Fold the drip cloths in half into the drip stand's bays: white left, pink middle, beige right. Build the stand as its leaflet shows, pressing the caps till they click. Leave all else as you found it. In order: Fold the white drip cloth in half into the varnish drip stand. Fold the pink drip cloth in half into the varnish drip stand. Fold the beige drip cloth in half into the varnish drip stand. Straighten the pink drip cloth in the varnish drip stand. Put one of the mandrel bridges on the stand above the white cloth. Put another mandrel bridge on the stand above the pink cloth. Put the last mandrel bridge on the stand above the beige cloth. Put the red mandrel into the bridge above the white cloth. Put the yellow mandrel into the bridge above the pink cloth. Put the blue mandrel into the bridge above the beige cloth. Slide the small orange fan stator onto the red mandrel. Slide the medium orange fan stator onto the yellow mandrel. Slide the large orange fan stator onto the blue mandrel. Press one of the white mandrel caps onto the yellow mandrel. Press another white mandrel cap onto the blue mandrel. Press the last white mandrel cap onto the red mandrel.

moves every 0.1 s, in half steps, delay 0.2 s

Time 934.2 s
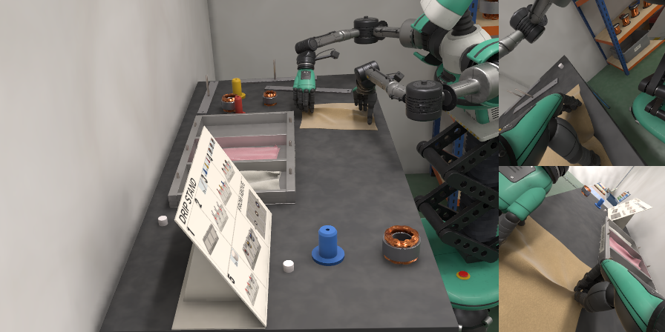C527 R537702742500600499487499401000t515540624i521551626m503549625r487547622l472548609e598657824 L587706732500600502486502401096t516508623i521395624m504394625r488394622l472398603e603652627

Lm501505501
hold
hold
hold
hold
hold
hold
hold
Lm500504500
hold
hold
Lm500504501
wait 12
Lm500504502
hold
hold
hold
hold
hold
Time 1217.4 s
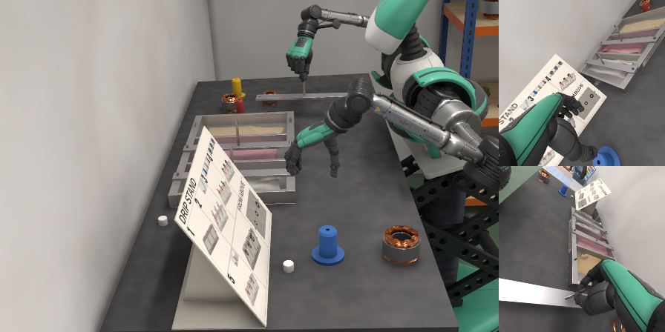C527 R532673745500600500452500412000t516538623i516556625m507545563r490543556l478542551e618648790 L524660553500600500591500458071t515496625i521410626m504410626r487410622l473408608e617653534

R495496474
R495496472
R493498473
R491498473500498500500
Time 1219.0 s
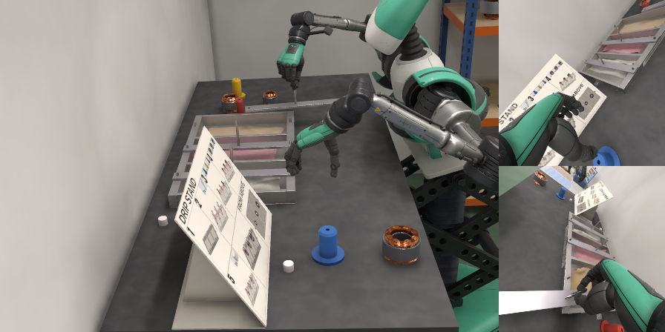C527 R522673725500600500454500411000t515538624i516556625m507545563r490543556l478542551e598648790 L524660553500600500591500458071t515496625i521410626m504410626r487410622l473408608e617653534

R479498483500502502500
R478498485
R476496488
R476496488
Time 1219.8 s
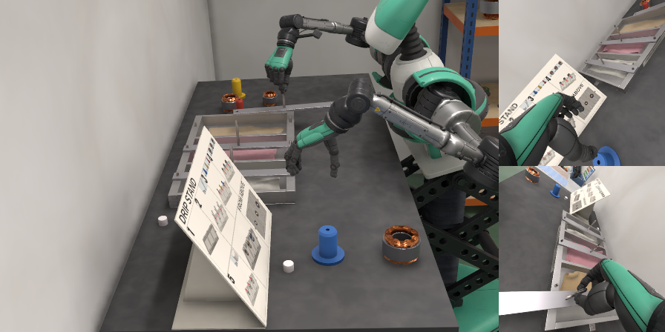C527 R512673718500600500453500412000t515538624i516556625m507545563r490543556l478542551e587648788 L524660553500600500591500458071t515496625i521410626m504410626r487410622l473408608e617653534

R475498490500502500500
R475498490
R475496492
R475496492
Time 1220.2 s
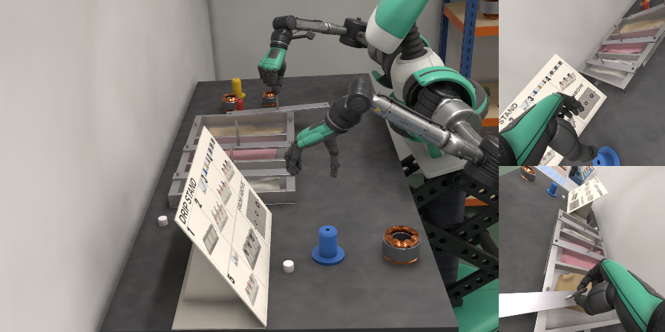C527 R506673716500600500453500412000t515538624i516556625m507545563r490543556l478542551e579648786 L524660553500600500591500458071t515496625i521410626m504410626r487410622l473408608e617653534

R475496492
R473498492t502510496i501491497
R474498494
R474496494
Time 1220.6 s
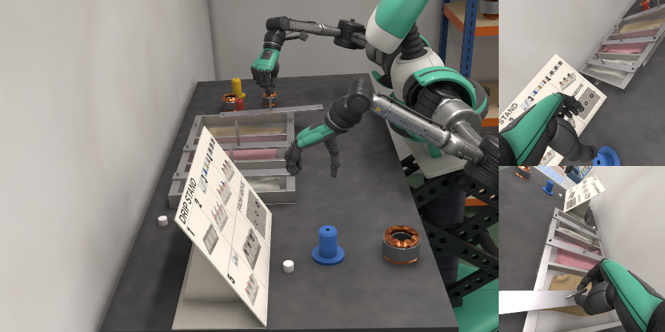C527 R501673714500600500453500412000t515538624i516556625m507545563r490543556l478542551e575649784 L524660553500600500591500458071t515496625i521410626m504410626r487410622l473408608e617653534

R474496494500502500500
R473496492e479496489
R473498492e481490488
R474498494e481496488
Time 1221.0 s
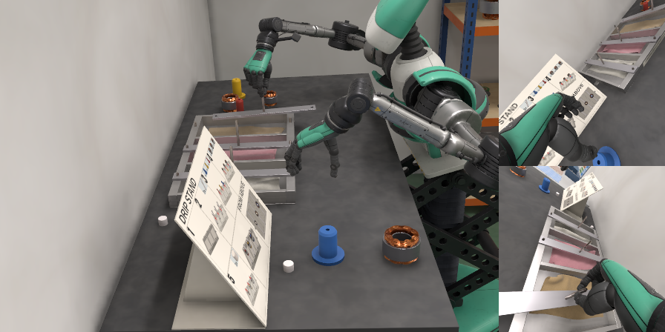C527 R494673713500600500452500412000t516539623i516557625m507545563r490543556l478542551e569649781 L524660553500600500591500458071t515496625i521410626m504410626r487410622l473408608e617653534

R474496496
R477498498
R476496496
R478496495500502502500
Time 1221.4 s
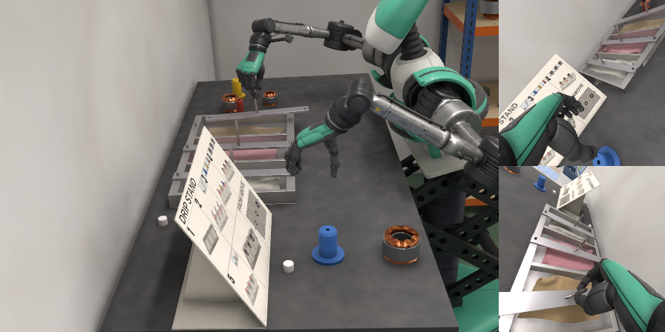C527 R489673712500600500452500412000t516539623i516557625m507545563r490543556l478542551e566648779 L524660553500600500591500458071t515496625i521410626m504410626r487410622l473408608e617653534

R479498499
R481498499
R483498498
R485496500
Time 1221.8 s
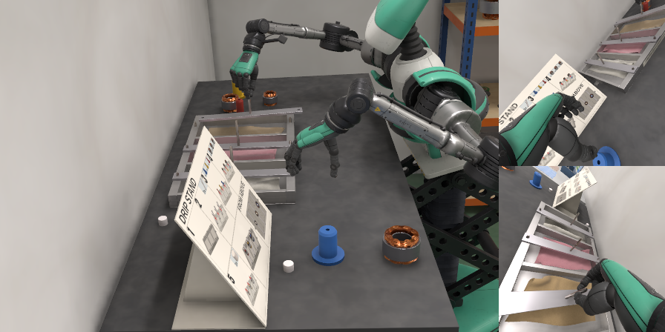C527 R484673711499600500451500413000t516539623i516557625m507545563r490543556l478542551e561648776 L524660553500600500591500458071t515496625i521410626m504410626r487410622l473408608e617653534

R487496499
R489496499
R492498500
R492498500
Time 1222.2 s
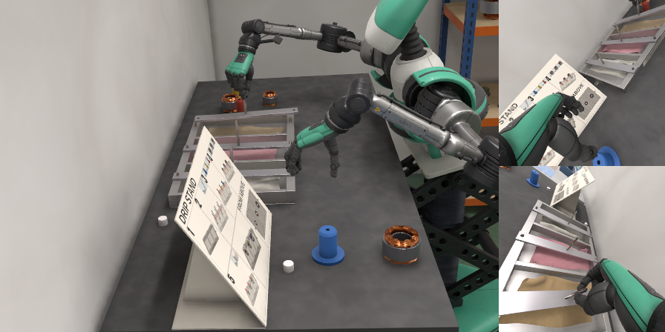C527 R480673711499600500451500413000t516539623i516557625m507545563r490543556l478542551e559648774 L524660553500600500591500458071t515496625i521410626m504410626r487410622l473408608e617653534

R494498500
R496496499
R498496500
hold
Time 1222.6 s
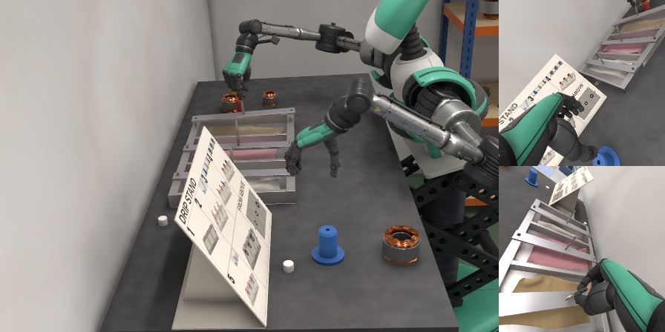C527 R479673711499600500451500413000t516539623i516557625m507545563r490543556l478542551e558648774 L524660553500600500591500458071t515496625i521410626m504410626r487410622l473408608e617653534

hold
hold
hold
R500498500500502500500
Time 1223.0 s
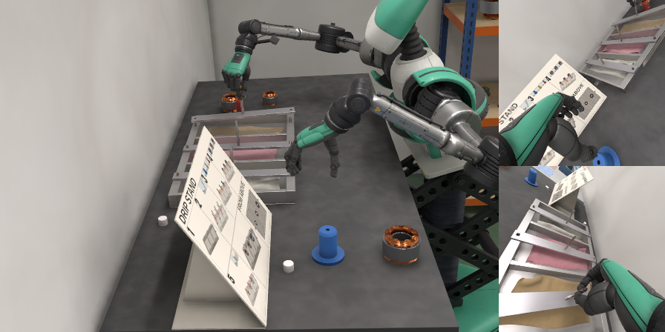C527 R478673711499600500451500413000t516539623i516557625m507545563r490543556l478542551e558648773 L524660553500600500591500458071t515496625i521410626m504410626r487410622l473408608e617653534

hold
R500498500500502500500t501508497i502489496
R500500500500504500500
hold
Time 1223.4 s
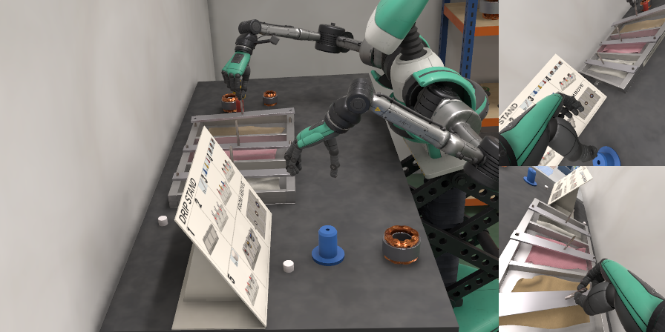C527 R478673711499600500450500413000t516539623i516557625m507545563r490543556l478542551e558648773 L524660553500600500591500458071t515496625i521410626m504410626r487410622l473408608e617653534

R500498500500502500500
R498498500500502500500
R498498500500502500500
R500498500500502500500
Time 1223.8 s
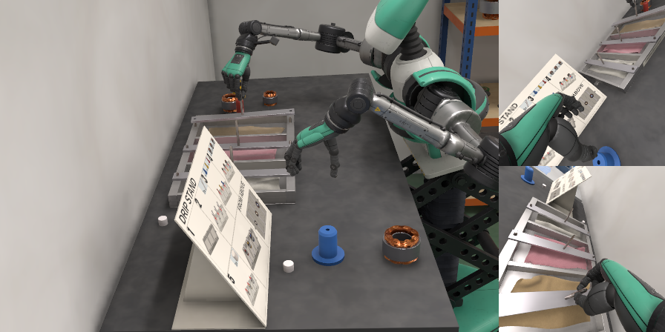C527 R478673711500600500449500414000t516539623i516556625m507545563r490543556l478542551e558648773 L524660553500600500591500458071t515496625i521410626m504410626r487410622l473408608e617653534

R500498500500504500500
hold
R500498500500502500500
R500500500500502500500
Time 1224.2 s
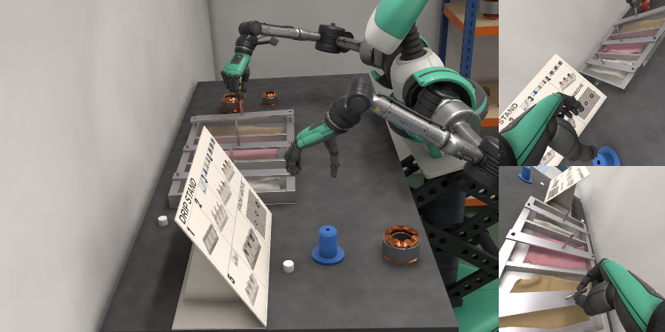C527 R478674711500600500447500415000t516539623i516556625m507545563r490543556l478542551e558648774 L524660553500600500591500458071t515496625i521410626m504410626r487410622l473408608e617653534

R500500500500502500500
R500498500500502500500
hold
hold
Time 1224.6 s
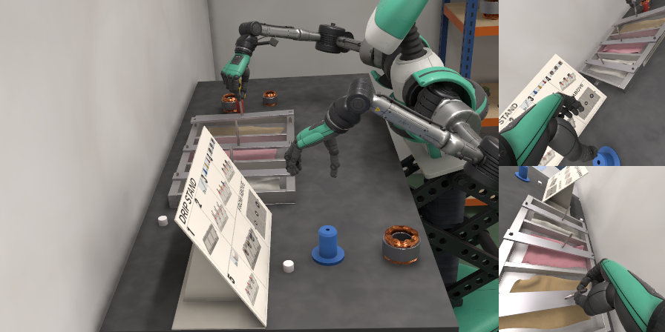C527 R477674711500600500445500416000t516539623i516556625m507545563r490543556l478542551e558648774 L524660553500600500591500458071t515496625i521410626m504410626r487410622l473408608e617653534

hold
hold
hold
hold
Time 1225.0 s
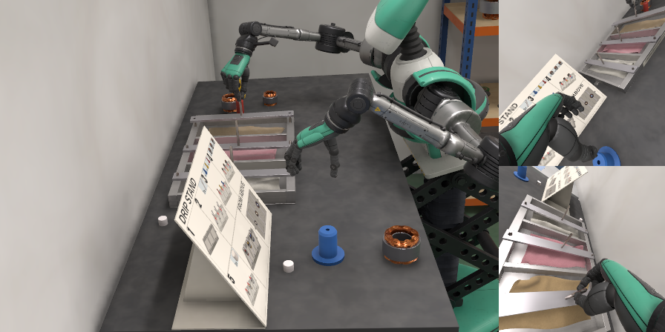C527 R477674711500600500445500416000t516539623i516556625m507545563r490543556l478542551e558648774 L524660553500600500591500458071t515496625i521410626m504410626r487410622l473408608e617653534

hold
hold
hold
hold
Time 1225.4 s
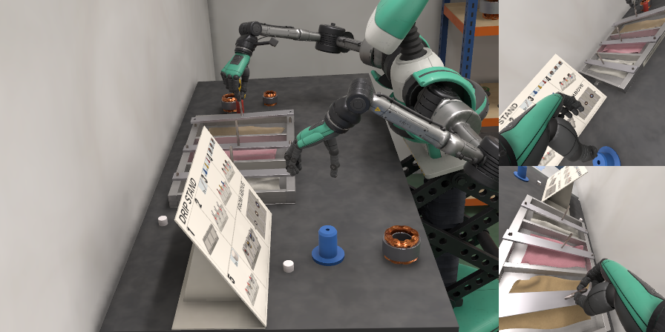C527 R477674711500600500445500416000t516539623i516556625m507545563r490543556l478542551e558648774 L524660553500600500591500458071t515496625i521410626m504410626r487410622l473408608e617653534

R500498502500502500500
hold
R500496502
R500498502
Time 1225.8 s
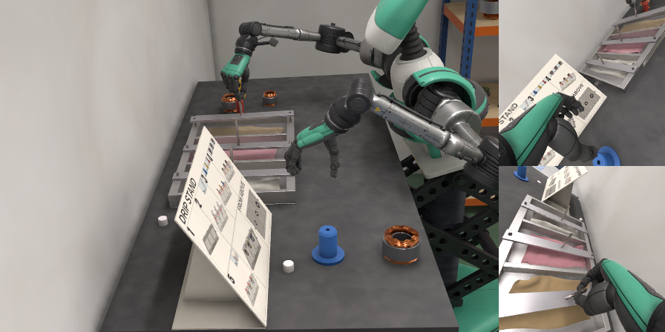C527 R477674711500600500444500417000t516539623i516556625m507545563r490543556l478542551e558648774 L524660553500600500591500458071t515496625i521410626m504410626r487410622l473408608e617653534

hold
R502500500
R502500500
R502502500
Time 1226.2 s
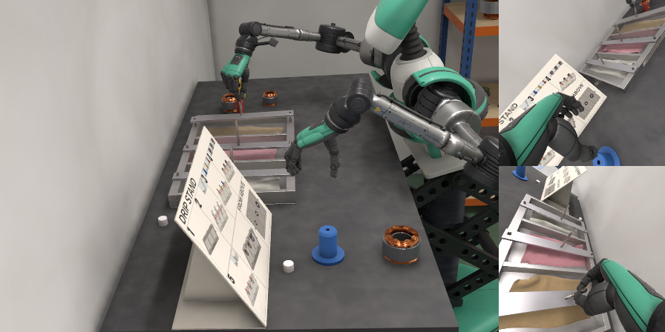C527 R477674711500600500444500417000t516539623i516556625m507545563r490543556l478542551e558648774 L524660553500600500591500458071t515496625i521410626m504410626r487410622l473408608e617653534

hold
R500502500
hold
R502502500
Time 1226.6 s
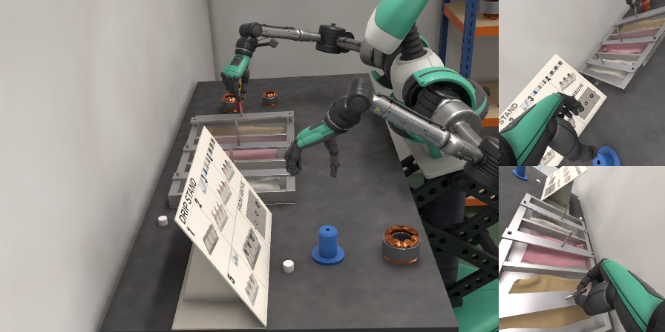C527 R477675711500600500444500417000t516539623i516556625m507545563r490543556l478542551e558649774 L524660553500600500591500458071t515496625i521410626m504410626r487410622l473408608e617653534

R502500500
hold
hold
hold
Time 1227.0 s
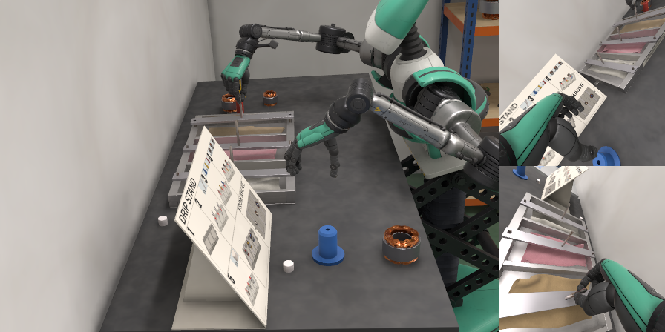C527 R477676711500600500444500417000t516539623i516556625m507545563r490543556l478542551e559649774 L524660553500600500591500458071t515496625i521410626m504410626r487410622l473408608e617653534

R502498500
R502500500
R500502500
R500502500
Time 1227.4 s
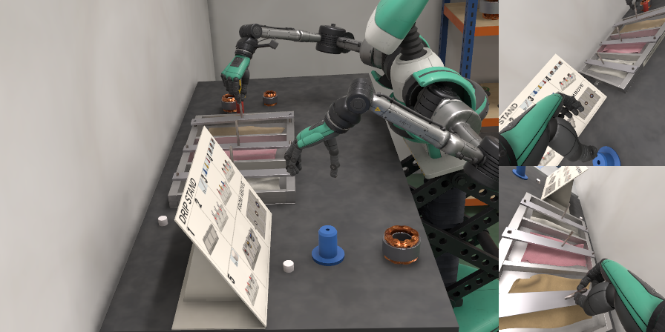C527 R477676711500600500444500417000t516539623i516556625m507545563r490543556l478542551e559649774 L524660553500600500591500458071t515496625i521410626m504410626r487410622l473408608e617653534

R500502500
R502504500
R502504500
R502504500
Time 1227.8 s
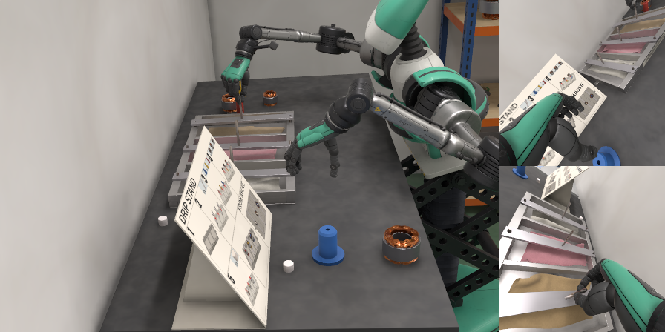C527 R477677711500600500444500417000t516539623i516556625m507545563r490543556l478542551e559649774 L524660553500600500591500458071t515496625i521410626m504410626r487410622l473408608e617653534

R500506500
R500506500
R500504502
R502504501
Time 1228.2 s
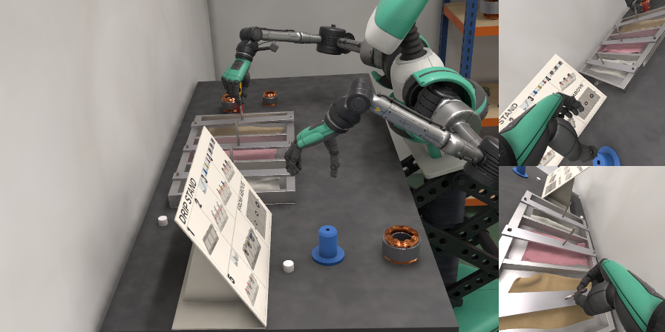C527 R477679711500600500444500417000t516539623i516556625m507545563r490543556l478542551e559650774 L524660553500600500591500458071t515496625i521410626m504410626r487410622l473408608e617653534

hold
R500500500
hold
hold
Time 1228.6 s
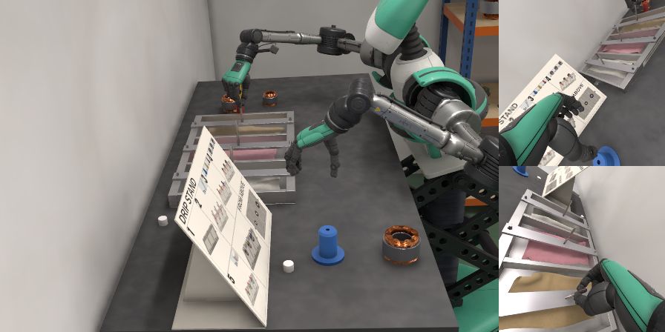C527 R477680711500600500444500417000t516538623i516556625m507545563r490543556l478542551e559651775 L524660553500600500591500458071t515496625i521410626m504410626r487410622l473408608e617653534

R500500500t500507498i501493498
Rt500502499i500498499
Rt500499500i500501500
Rt500499500i500501500
Rt500499500i500502500
Rt500499500
Rt500498500i500502500
Rt500492500i499508500m500500502r500499502l500499501
Rm500499507r500498506l501498505
Rt499493501i499507501m500499505r500499504l500499503
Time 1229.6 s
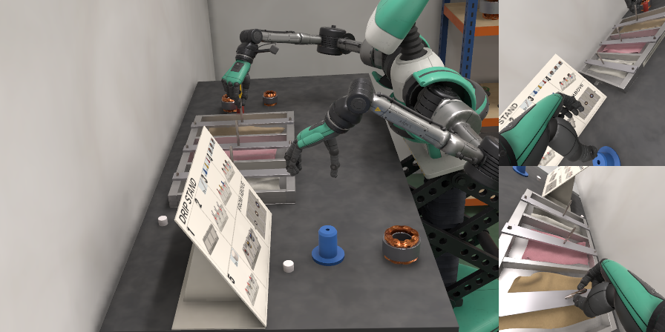C527 R477680711500600500444500417005t516533624i516561625m507545563r490543556l478542551e559651775 L524660553500600500591500458071t515496625i521410626m504410626r487410622l473408608e617653534

Rm500497505r500497504l501499505
Rm500499504r500498504l501499504
Rm500499504
R500496500l500500502
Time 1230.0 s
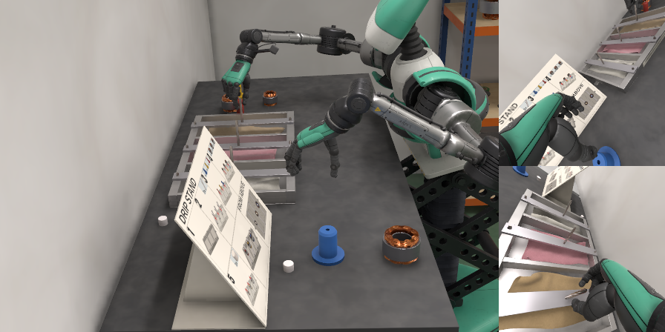C527 R477680711500600500444500417014t515526624i515568626m507542570r490539563l479540557e559651775 L524660553500600500591500458071t515496625i521410626m504410626r487410622l473408608e617653534

R500494500m499501502r500500502l500500501e502490501
Rr500501502
hold
Rm500501501
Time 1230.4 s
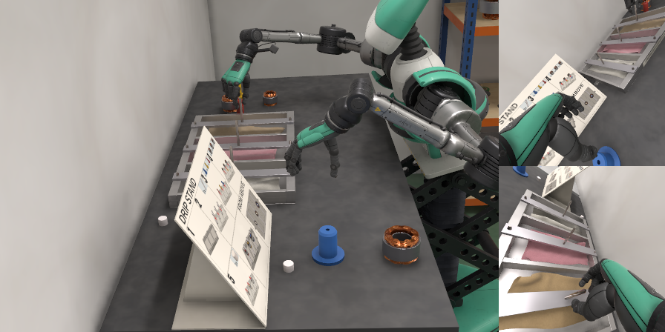C527 R477680711500600500444500417014t515526625i515568626m506543573r490540566l479539559e559649775 L524660553500600500591500458071t515496625i521410626m504410626r487410622l473408608e617653534

R500498500
R500496500t500499500
R502480500
R502464501500502500500t500498500i500501500
R502452516500504500500t500494500i500506500
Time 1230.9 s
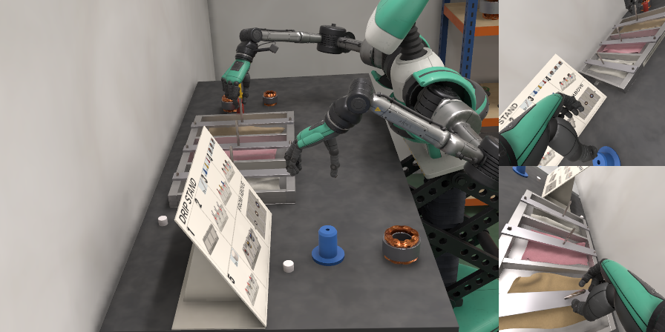C527 R477678711500600500444500417015t515525625i515568626m506544574r490540566l479539559e559649774 L524660553500600500591500458071t515496625i521410626m504410626r487410622l473408608e617653534

R501452535500506500500t500499500i500502500
R498466558500510500500t500495500i500506500
R497486577500512500500t500499500i499501500
R497502585500514500500t500493500i499506500
